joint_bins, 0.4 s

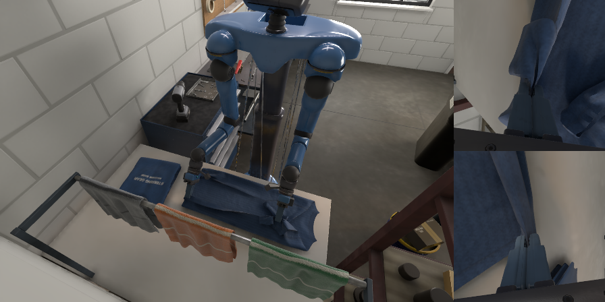R joints 14 -18 111 14 -49 72, 476 -272 870, 72 1 -70, 70 0 72, 4. L joints -3 -21 121 -2 -56 93, 456 203 903, 69 -1 -72, -72 0 -69, 5. Torso joints 736. Base. Camera 983 165 1902, -63 -26 -74, -36 93 -2

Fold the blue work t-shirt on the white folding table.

135 112 118 164 177 90 6 124 103 119 117 190 139 3 128 128 128 128
